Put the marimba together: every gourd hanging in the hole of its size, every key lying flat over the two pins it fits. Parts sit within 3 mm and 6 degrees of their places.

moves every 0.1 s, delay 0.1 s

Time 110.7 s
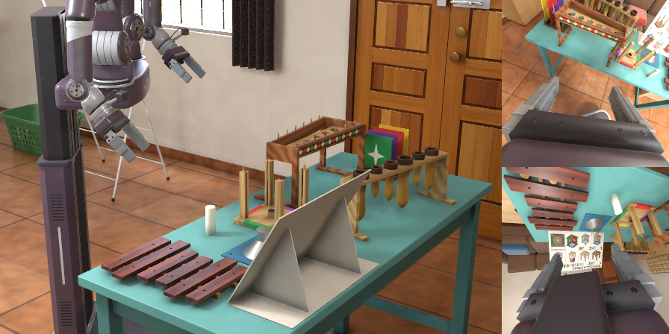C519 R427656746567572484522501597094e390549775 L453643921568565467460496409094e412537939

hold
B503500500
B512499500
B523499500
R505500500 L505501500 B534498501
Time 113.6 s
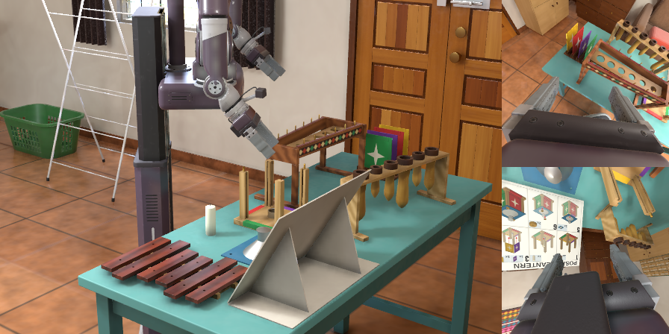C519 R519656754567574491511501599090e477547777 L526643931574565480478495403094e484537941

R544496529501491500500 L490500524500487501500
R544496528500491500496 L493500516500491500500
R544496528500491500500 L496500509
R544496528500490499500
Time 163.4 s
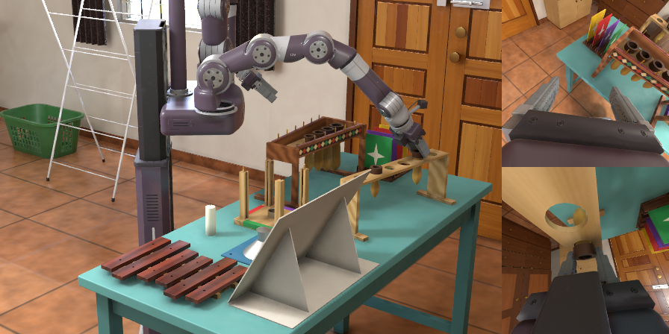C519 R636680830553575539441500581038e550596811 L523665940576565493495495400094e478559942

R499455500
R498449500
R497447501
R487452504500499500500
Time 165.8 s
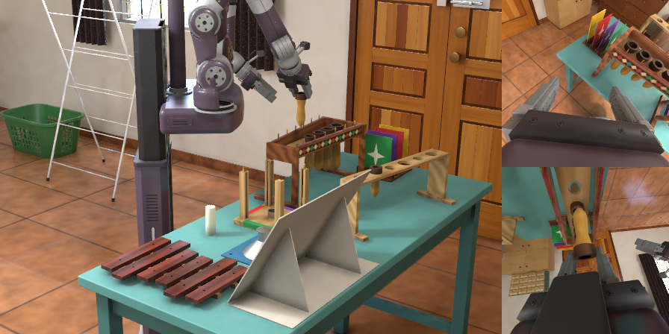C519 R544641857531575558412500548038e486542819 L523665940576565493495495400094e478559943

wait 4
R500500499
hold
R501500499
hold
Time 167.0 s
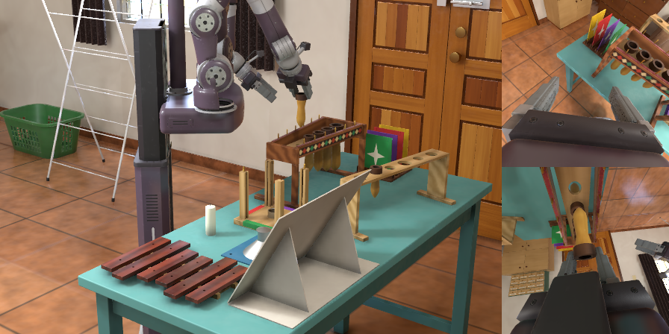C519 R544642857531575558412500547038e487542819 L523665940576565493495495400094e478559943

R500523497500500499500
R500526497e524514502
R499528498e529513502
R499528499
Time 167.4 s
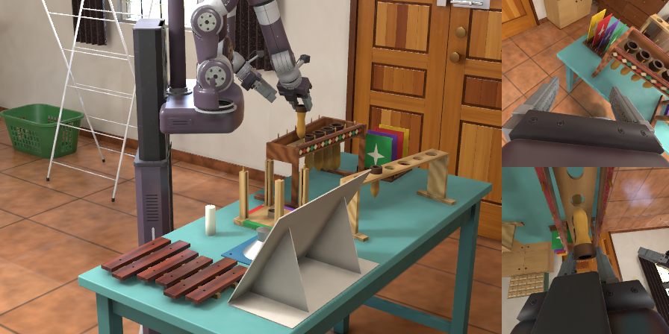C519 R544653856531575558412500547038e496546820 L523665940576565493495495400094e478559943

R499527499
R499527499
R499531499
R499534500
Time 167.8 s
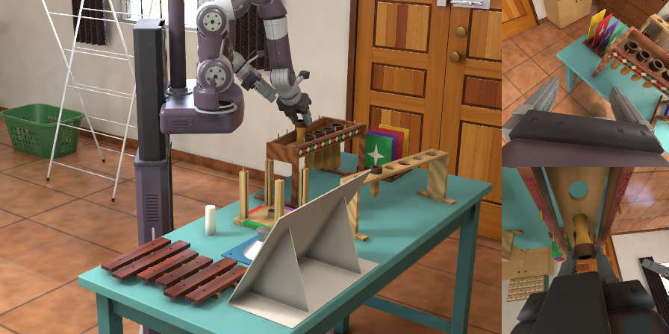C519 R544666856532575558412500547038e507555820 L523665940576565493495495400094e478559943

R499529500
R499521499
R499515499
R499510499500500500510
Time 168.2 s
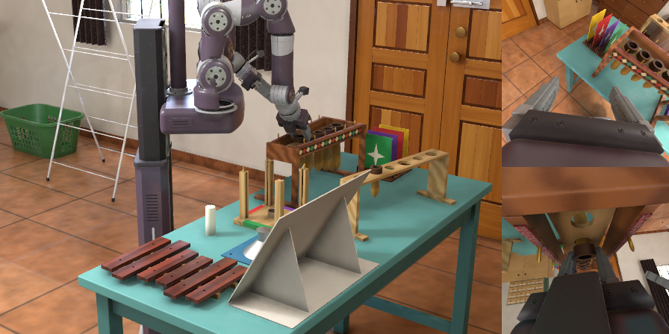C519 R544678856532575558412501547038e516566821 L523665940576565493495495400094e478559943

R499504499500500500508
R499501499
hold
hold
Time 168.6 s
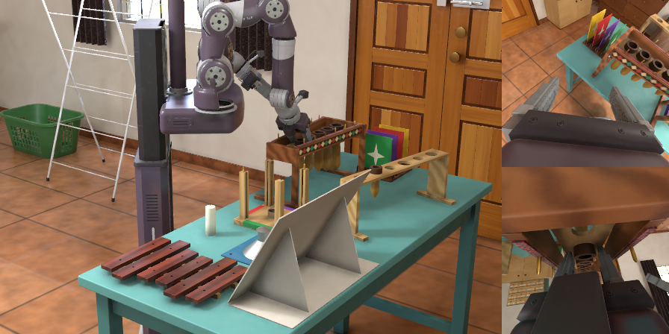C519 R544680856532575558412501547046e517568821 L523665940576565493495495400094e478559943

hold
R500490500
R500479500
R500467500
R500461500
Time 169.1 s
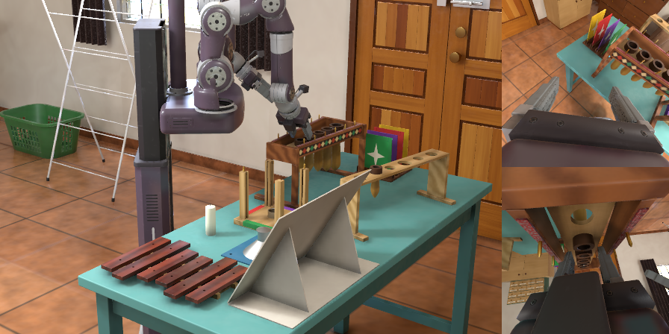C519 R544674856532575558412501547046e514564821 L523665940576565493495495400094e478559943

R500465500
R500475500
R500487499
hold
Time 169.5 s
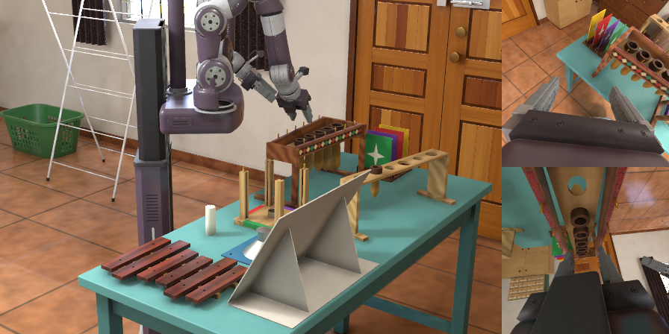C519 R544661856532575558412501547046e504552820 L523665940576565493495495400094e478559943

hold
hold
R500499500 B499500500
B492504500
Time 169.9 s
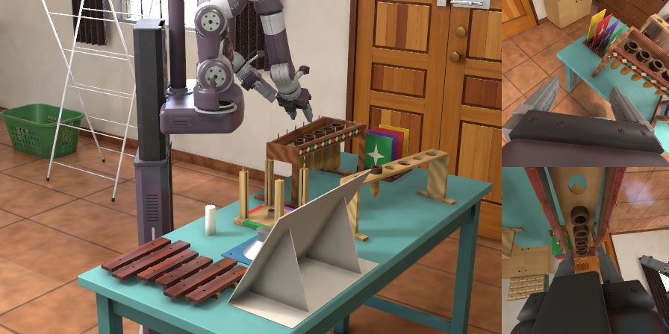C519 R544660856532575558412501547046e503552820 L523665940576565493495495400094e478559943

B478511500
B465518499
B458521499
B457521499
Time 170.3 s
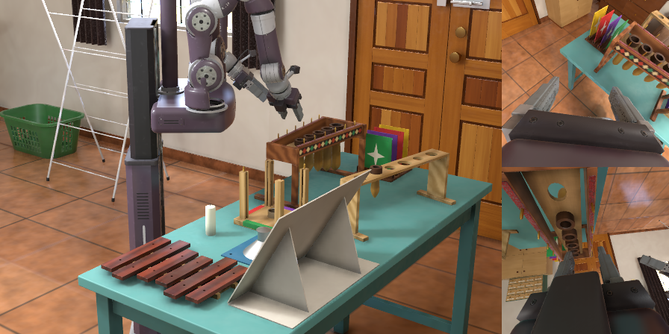C519 R533660860531575558412500547046e494552824 L512665945575565493495495400094e469559947

B462519499
B473513499
B489505500
L506500496501500501500
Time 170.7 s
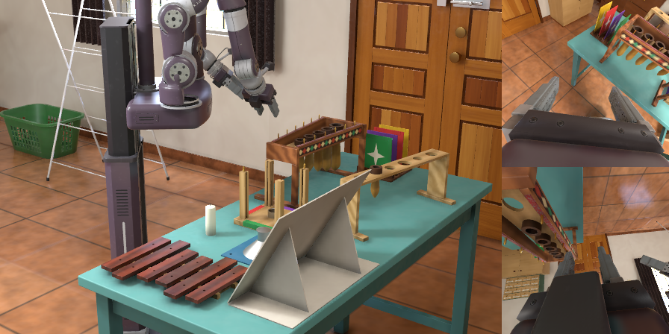C519 R517660868532575558412501548046e478552831 L496665952576565492494495400094e453559954

hold
hold
hold
hold
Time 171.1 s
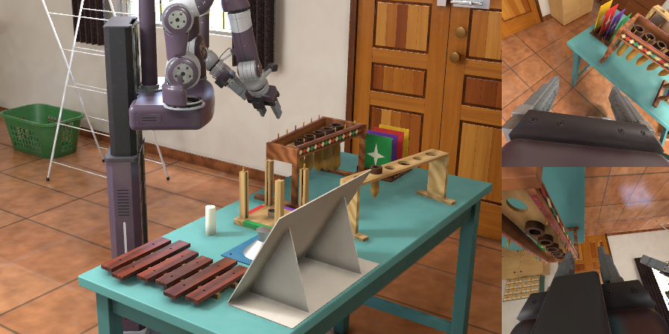C519 R519660867532575558412500548046e478552831 L498665951575565493495496400094e453559954

hold
hold
hold
R509500492500504500500
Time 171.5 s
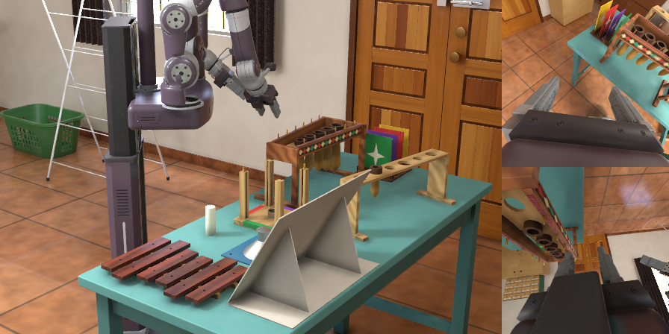C519 R518660867532575558412501548046e478552831 L497665951575565493495496400094e453559954

R518500483500508500503
R529501473500512500500
R537501465499515500503
R542501461499516500500
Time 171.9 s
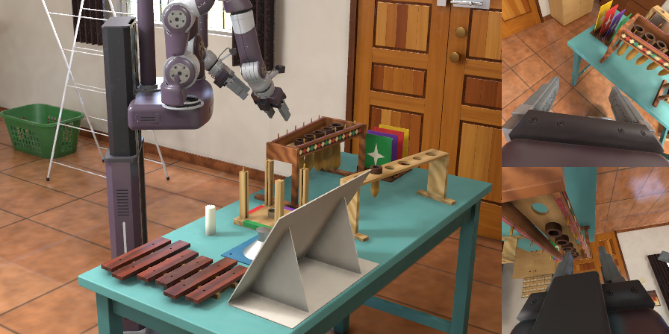C519 R528661858539575553419500559050e481553829 L497665952575565493494496400094e453559954

R543502461499515500500
R543501460499515500500
R542501460500514500500
R542501460500512499500
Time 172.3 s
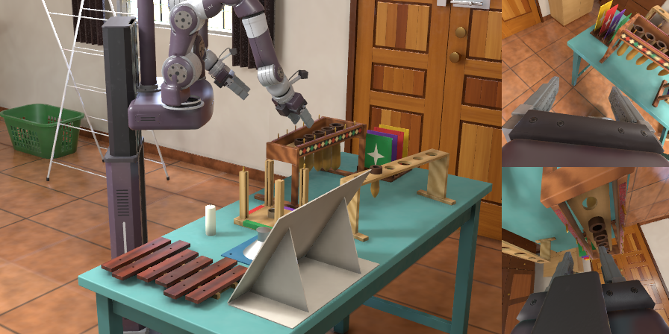C519 R547661841549576543434500575050e488555822 L498665951575565493494496400094e453559954

R542501460499511499504
R542500461499511499500
R542500461499510499500
R541500461499509499500
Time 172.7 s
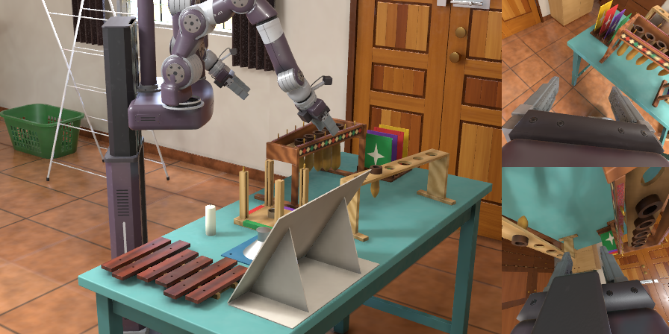C519 R565662825555575535447499585054e496560815 L498665951575565493494496400094e453559954

R542501460500509499503
R542501460500508499500
R541501461499507499500
R540506462499506498500
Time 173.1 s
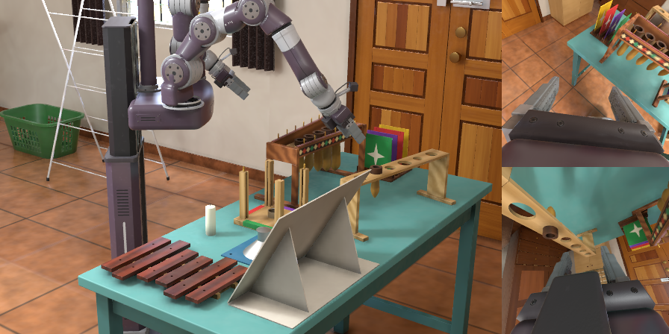C519 R584663808559575529456499590057e505567808 L498665951575565493494496400094e453559954

R536511466500506498500
R524516476
R512517488499502499500
R505510496
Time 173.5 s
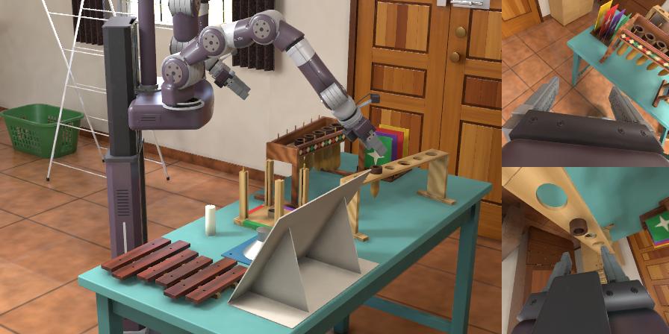C519 R597670795561575526462499592057e513580801 L498665951575565493494496400094e453559954

R501503499
hold
R499499500
hold
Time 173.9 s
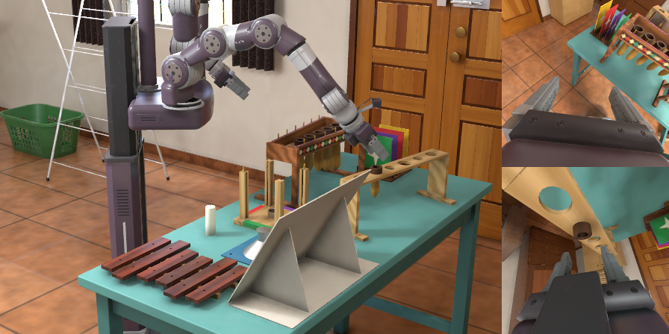C519 R598671795562575525463500593057e514583800 L498665951575565493494496400094e453559954

hold
hold
hold
R498498501
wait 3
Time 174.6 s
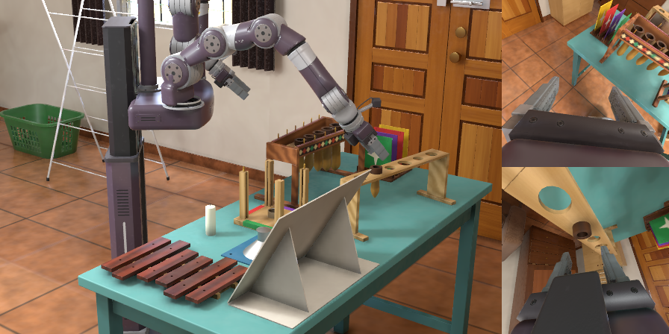C519 R597671795562575525463500593057e514582801 L498665951575565493495496400094e453559954

R499505501500500500495
R499511501501501499491
R499516501
R499518501
R499517501
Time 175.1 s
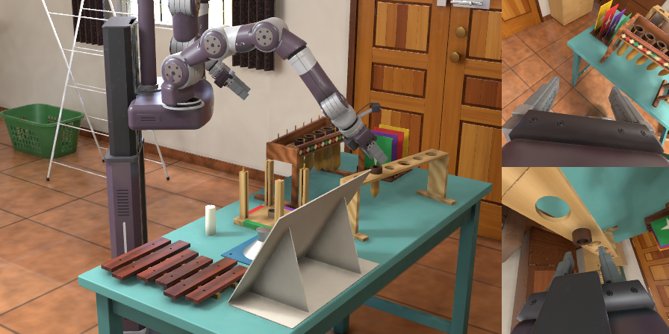C519 R597676795562574525463500593048e515586800 L498665951575565493494496400094e453559954

R499513500
R498507500
hold
hold
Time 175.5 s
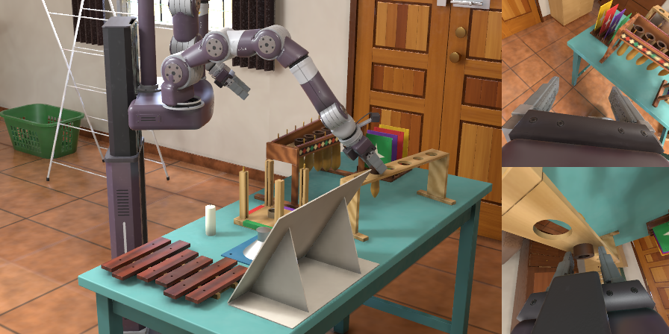C519 R597682795562574525463500593048e516590799 L498665951575565493494496400094e453559954

R499499501500500500479
hold
hold
R499499500
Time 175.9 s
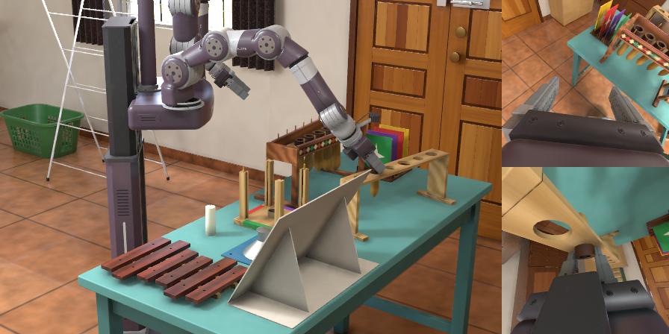C519 R597682795563574525464500593035e516590800 L498665951575565493494496400094e453559954

hold
R499499500500500500490
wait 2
R500490500
R500480500
R499468501
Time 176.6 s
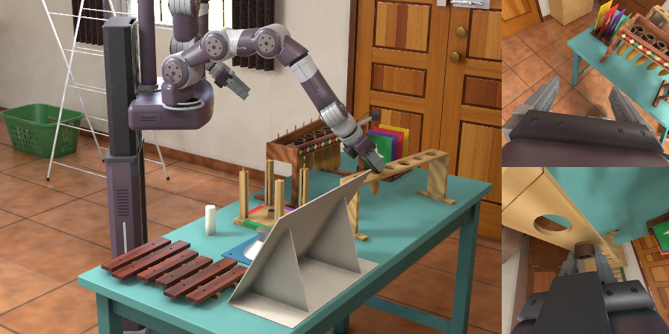C519 R598680795563574525464500593035e516589800 L498665951575565493494496400094e453559954

R499459501
R499453501
R498451502500499500500
R489456509500497500500
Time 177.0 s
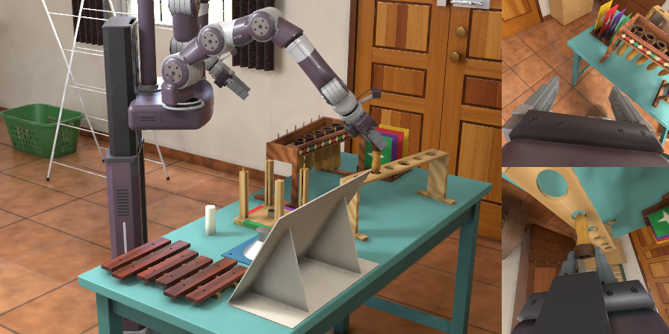C519 R597662795563574525464500593035e512578802 L498665951575565493495496400094e453559954

R480463517500494501500
R470473525500492501500
R463482531500490501500
R459489533500489501500
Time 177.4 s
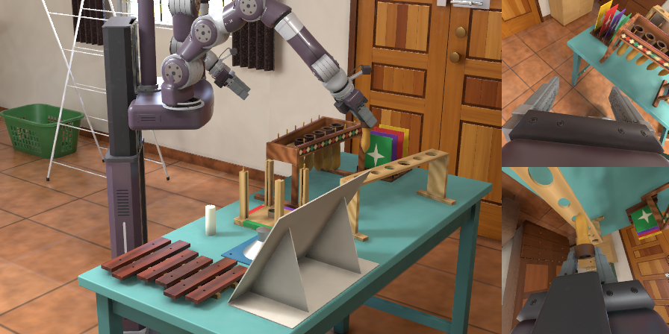C519 R588648804560574529456500590035e503564806 L498665951575565493495496400094e453559954

R458493534501489501500
R458495534501489501500
R458496534500488501500
R458496534500488501500
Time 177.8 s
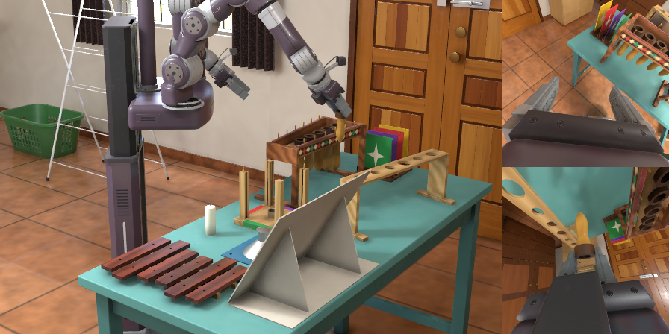C519 R570645818555574538442501582035e493554812 L498665951575565493495496400094e453559954

R458495534501489501500
R458496534501489501500
R458496534501488501500
R459497533501488500500
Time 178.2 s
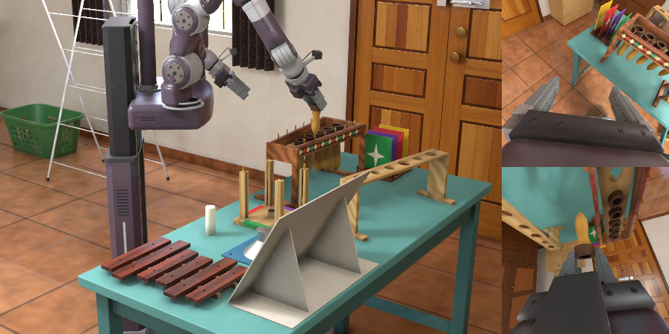C519 R552643833548574546430500572035e483548818 L498665951575565493495496400094e453559954

R461500531501489500500
R470503524500492501500
R480506515500495501500
R490505507
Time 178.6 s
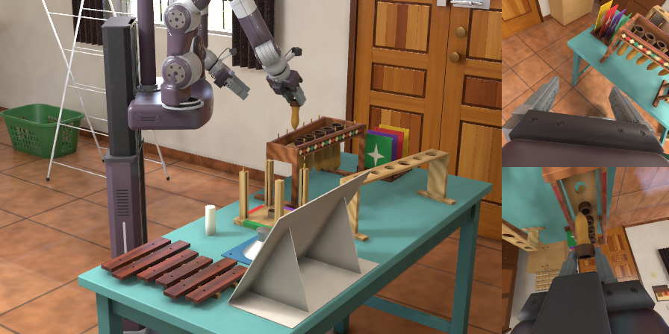C519 R538644844541575552421500562035e475545823 L497665951575565493495496400094e453559954

R497501502501498500500
hold
R500500500500500500500
hold
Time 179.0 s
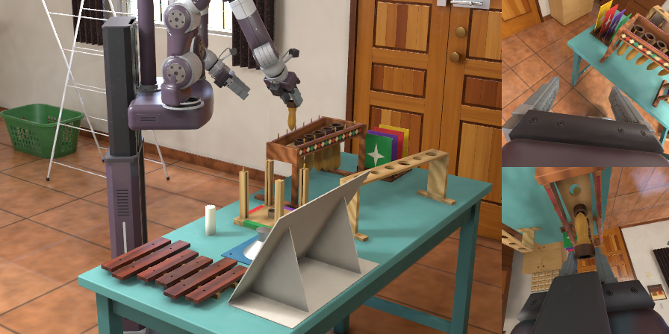C519 R536645845540574554420500560035e475545823 L498665951575565493494496400094e453559954

hold
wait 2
R500500499
R500500498
hold
